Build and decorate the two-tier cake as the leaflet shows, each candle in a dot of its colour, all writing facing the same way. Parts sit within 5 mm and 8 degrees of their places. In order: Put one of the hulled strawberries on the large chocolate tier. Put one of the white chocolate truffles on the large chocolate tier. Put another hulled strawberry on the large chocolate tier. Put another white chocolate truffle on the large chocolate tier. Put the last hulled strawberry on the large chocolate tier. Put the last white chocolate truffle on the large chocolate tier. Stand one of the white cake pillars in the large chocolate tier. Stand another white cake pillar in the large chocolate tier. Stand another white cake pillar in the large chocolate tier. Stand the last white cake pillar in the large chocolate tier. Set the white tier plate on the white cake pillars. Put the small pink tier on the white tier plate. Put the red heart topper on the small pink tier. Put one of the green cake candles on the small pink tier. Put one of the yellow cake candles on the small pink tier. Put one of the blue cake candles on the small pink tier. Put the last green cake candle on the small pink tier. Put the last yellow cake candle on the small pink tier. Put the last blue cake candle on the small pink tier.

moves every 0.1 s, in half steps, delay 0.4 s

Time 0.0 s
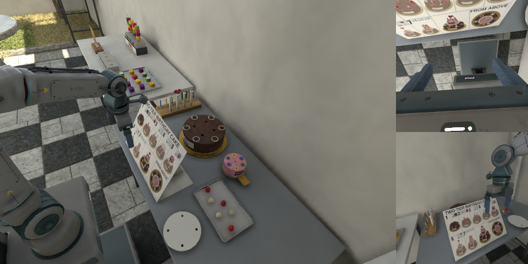C544 R437647391500600500548500413110e388562323

hold
R500496500
R500488500e500488500
R500476500e500474500
R500464500e500462500
R500454500e500458500
R500446500e499456497
R500450500e499458497
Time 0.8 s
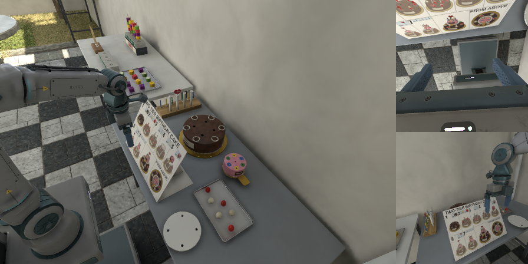C544 R437646391500600500548500413110e388562323

R500458500e500460500
R500462500e500460500
R500462500e500460500
R500462500e500460500
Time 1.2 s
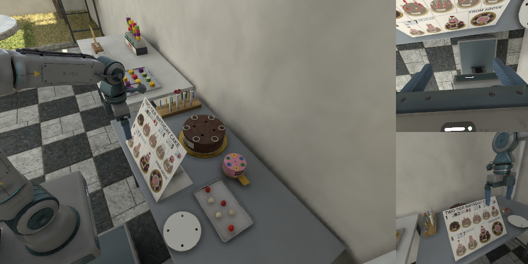C544 R437635392500600500548500413110e388553322

R501460498e500460500
R501458498e500460500
R500460500e500460500
R500462500e500460500
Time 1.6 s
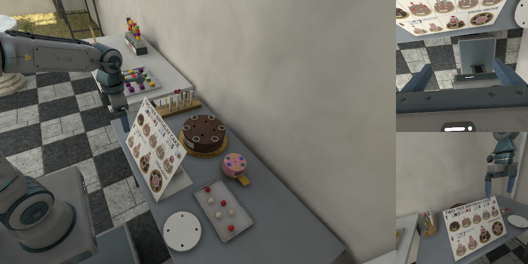C544 R437626392500600500548500413110e388544322

R500462500e500460500
R500462500e500460500
R500460500e500460500
R500462500e499460502
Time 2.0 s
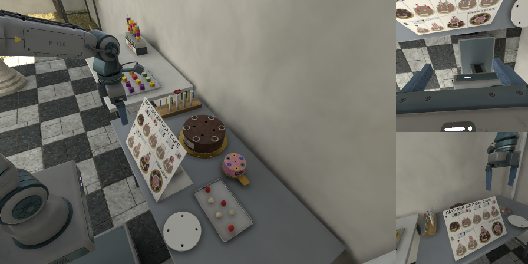C544 R437618391500600500548500413110e388535322

R500470500e501460503
R500482500e503470503
hold
hold
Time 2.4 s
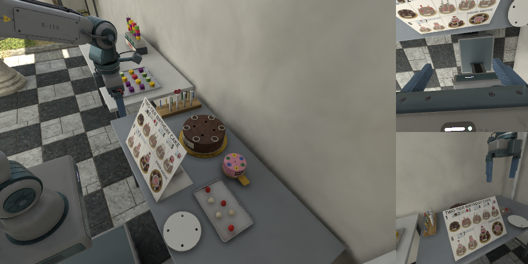C544 R437609391500600500548500413110e388527322

hold
hold
hold
B501500501
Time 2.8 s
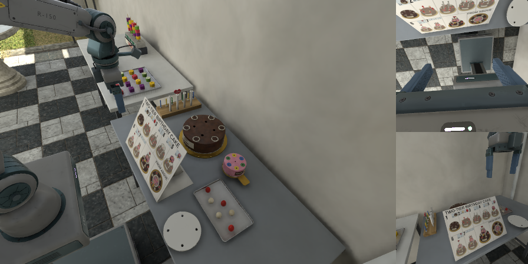C544 R437606392499600500548500412110e388520323

B508500506
B521500513
B534501523
B545501530
B553502535
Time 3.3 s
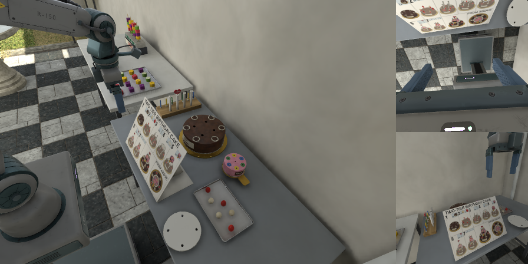C544 R437606392500600500548500413110e388521323

B559502538
B562503542
R499500502 B563503541
B562502539
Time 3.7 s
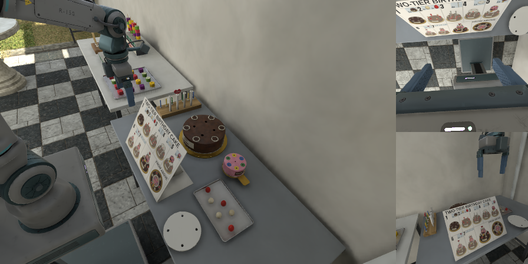C544 R443606402500600500554500416110e398521331

B557502534
B549502532
B539501527
B528501517
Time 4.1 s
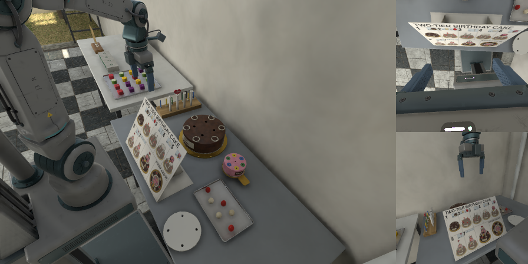C544 R454606425500600500564500423110e418521348

R500498497 B516501509
hold
hold
R500500497
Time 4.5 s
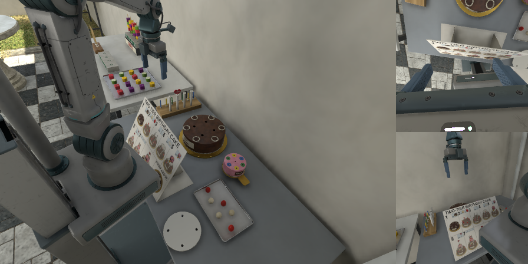C544 R460606443499600500570500429110e433521364

hold
hold
hold
hold
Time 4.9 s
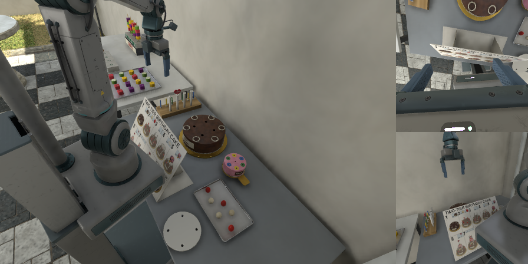C544 R462605447500600500572500431110e436521367

hold
R518504494 B500500500
R539510485500502500500
R563532472499504502500
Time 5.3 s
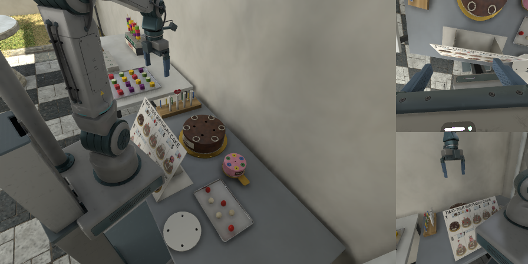C544 R462606447500600500572500431110e436521367

R580554461497506503500
R586568454497508503500
R584572450497508503500
R580574445499508502500
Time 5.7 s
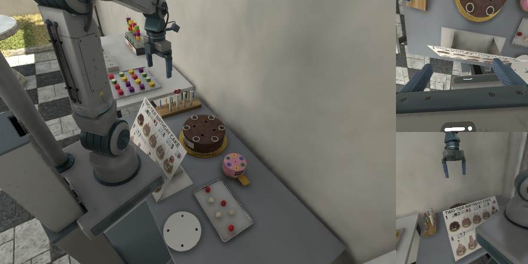C544 R466607446500600500572500430110e436521367

R577576442499508502460
R574578440497506503460
R571580437496506502460
R570580436497508500465
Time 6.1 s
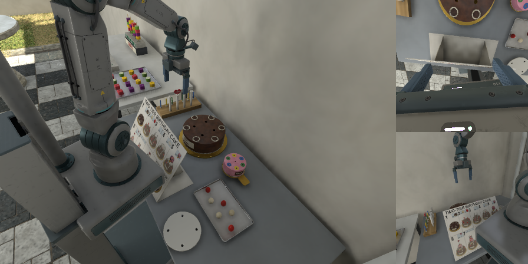C544 R484620436497600498568501427110e440521373

R567578433499508502500
R562580432499506502500
R559580430497506500500
R556580427496508502500
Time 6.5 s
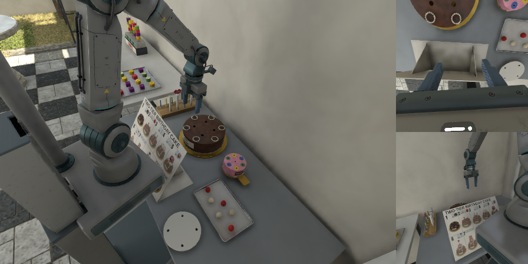C544 R500638423494600497564501423065e449524382

R555580426497508503500
R555580423499506502500
R549580421499506502500
R544580420499506502500
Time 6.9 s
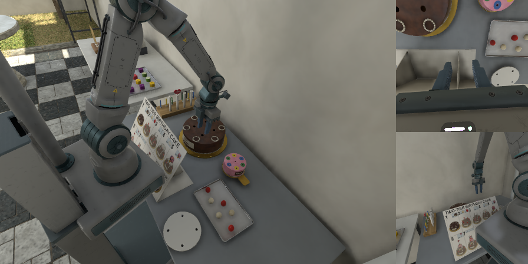C544 R514656408493600496560501420036e464530390

R543582418497506500500
R540582416496508502500
R534580416497508503500
R531578416499506502500
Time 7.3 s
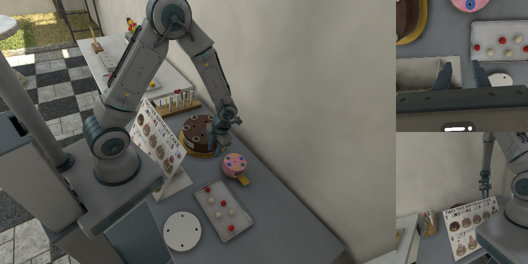C544 R526673391490599495556501417036e484540391

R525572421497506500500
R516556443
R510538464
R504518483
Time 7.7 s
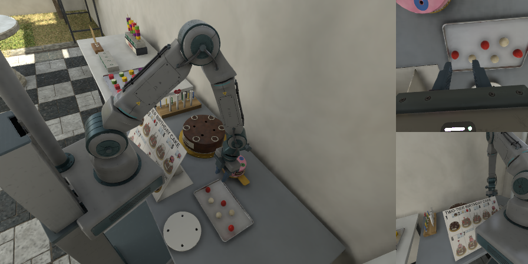C544 R534692373488599493551501414036e503554385

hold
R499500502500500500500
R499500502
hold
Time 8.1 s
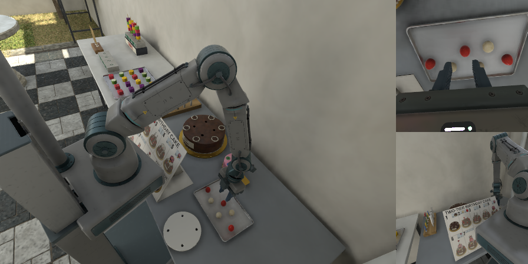C544 R538704360487599493549500413036e513565377

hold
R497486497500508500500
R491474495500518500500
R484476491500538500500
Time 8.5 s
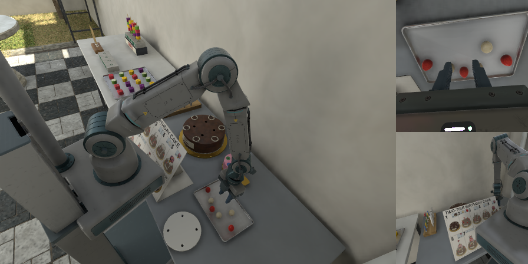C544 R538705359487599493549500413036e513565376

R476486488500554500500
R475494487500562500500
R473500485500564500500
R472506484500566500500
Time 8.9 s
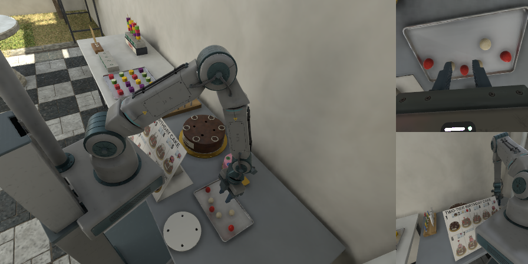C544 R537702358487599493543500410036e512563376

R474510484500566500500e505504478
R476514485502564501500e507506477
R476518488500558500500
R482520490500542500500
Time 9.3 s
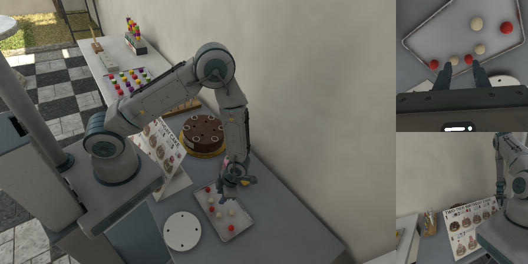C544 R532701356485599500500500400036e511561373

R490518494500524500500
R494512498500512500500
hold
hold
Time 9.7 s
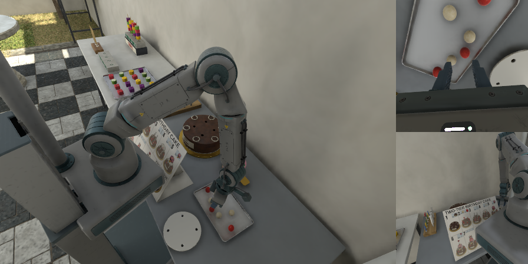C544 R526704353487599507454500411036e512562368

hold
R500518500
R500536500500498500500
R500546500
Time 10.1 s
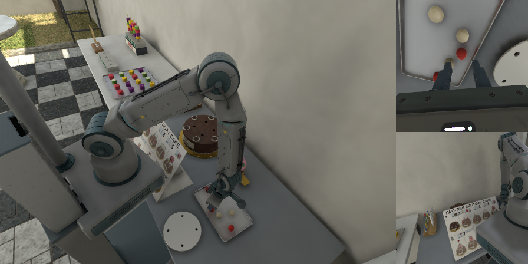C544 R525706352488599508443500418036e513563365

R502546501
R500536500
R500522500500500500497
R500510500
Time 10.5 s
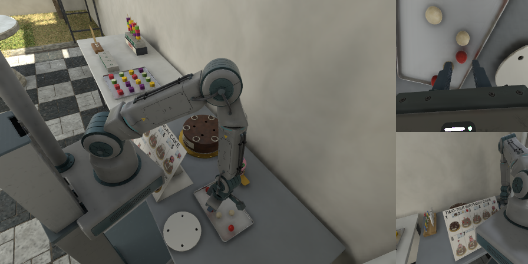C544 R525711352487599508444500417036e515567363

R502502501501500498497
R500500500
R500500500500500500497
hold
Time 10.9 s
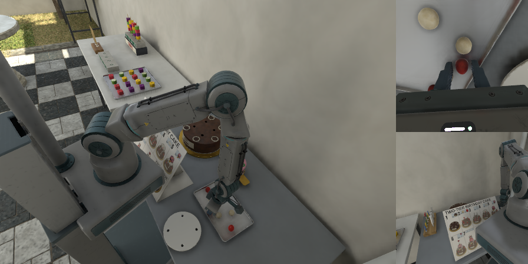C544 R525718352487599508444500417033e519573361

R500500500500500500497
hold
R500498500500500500497
hold
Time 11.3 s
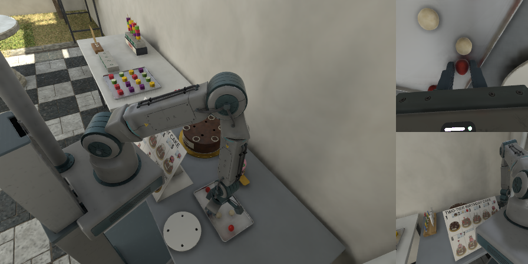C544 R525719352488599509444500417027e519574360

R500496500
R500480500
R500460506
R501436530
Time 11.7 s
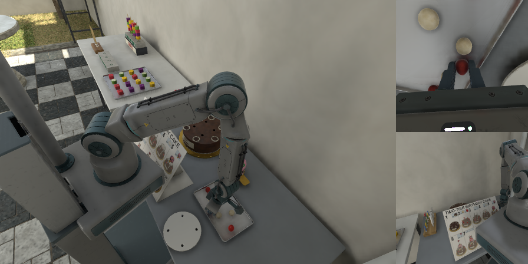C544 R525718352488599509444500417023e519574360

R502424557500498500500
R506430583
R506444602500496500500
R507456610
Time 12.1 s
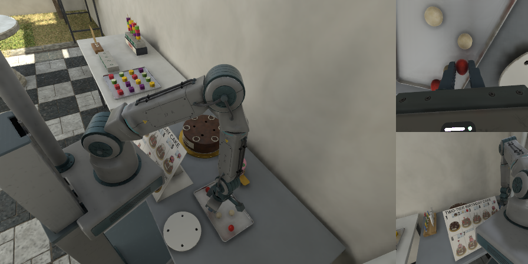C544 R525714352488599509444500417022e517570362

R508466614500496500500
R508474617500496500500
R508478617500496500500
R507480619500496500500
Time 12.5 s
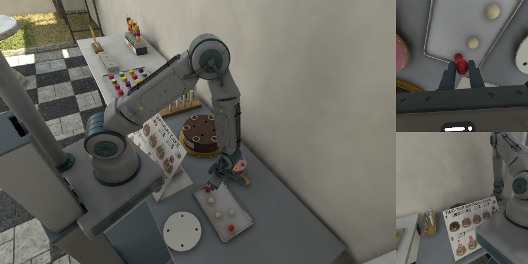C544 R527698372488599508446501416022e507558379

R509484620500496500500
R510488618500496500500
R510490618502496501500
R508492614502496501500
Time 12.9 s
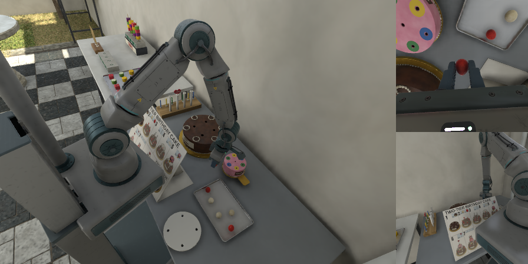C544 R528692398488599508448500414022e498555397

R508496606501496498500
R505504580
R504508551
R505506522
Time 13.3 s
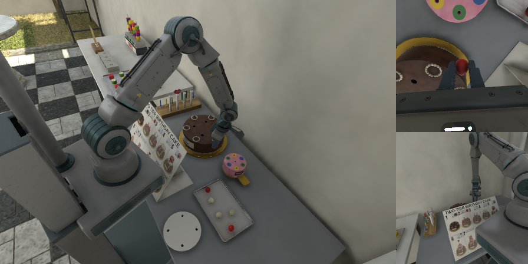C544 R530690421487599507451500413022e490557412

hold
hold
hold
hold
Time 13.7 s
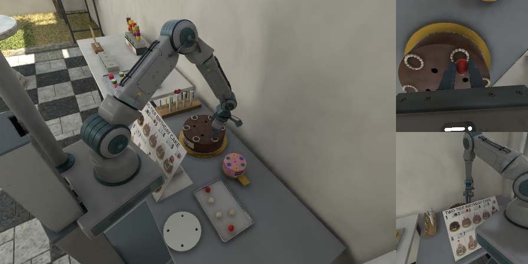C544 R532690439487599507453500412022e486562421

hold
R499514502
R499530502
R500530500
R500520500499500502512
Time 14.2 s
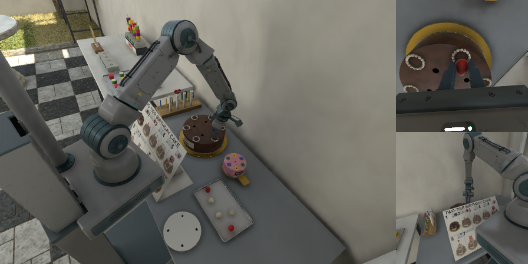C544 R532690439487599507452500412022e486562421

R500510500
hold
hold
R499498502
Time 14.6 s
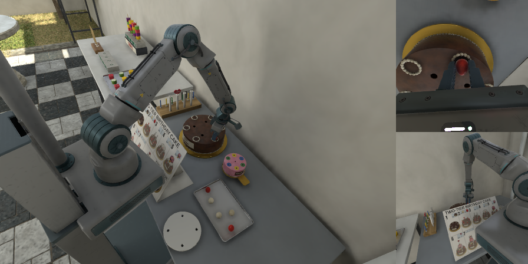C544 R532695439487599507452500412022e488565422

R499482502e487488502
R501460493e481474495
R507448461500500497500e487458476
R514448425500502497500e494452458
R520460396498504496500
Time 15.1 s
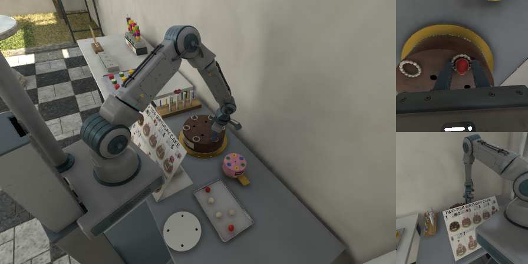C544 R532696439487599507452500412034e489566422

R520474381497504495503
R522488375497504495500
R520500373495504496500
R522512375495504496500
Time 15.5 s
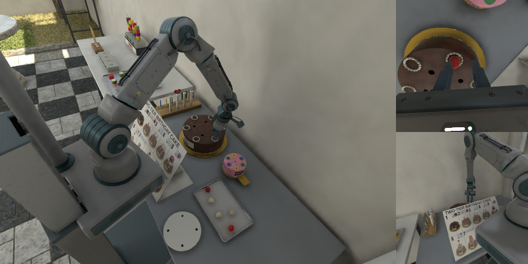C544 R533686431488599507452500412034e486558417

R521520376497504495500
R521528376497504495500
R522536377497504495500
R520544381495504496500
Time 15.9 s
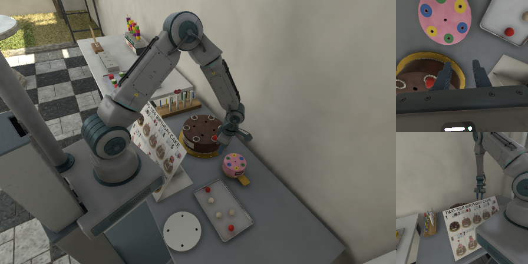C544 R537683404492600505449500414037e490552405

R519550385495504496500
R521556392497502495500
R519558403498502496500
R511550428
